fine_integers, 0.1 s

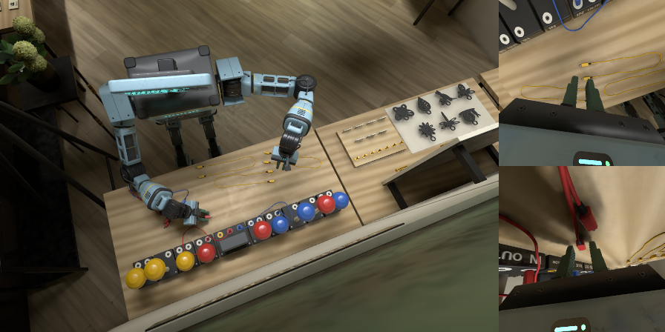R 574 -5 823, 17 62 -77, -97 24 -1, 28. L 463 391 1003, 16 -8 -98, -48 -88 -1, 16. Base. Camera 848 85 2208, -33 13 -94, 24 97 5
57413,-460,82267,-15593,19897,5534,2782,46315,39108,100350,29958,-7597,2803,1582,0,0,0

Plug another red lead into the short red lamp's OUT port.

57484,-261,81486,-15580,19901,5521,2782,46318,39135,100350,29955,-7594,2805,1582,-1,-11,0
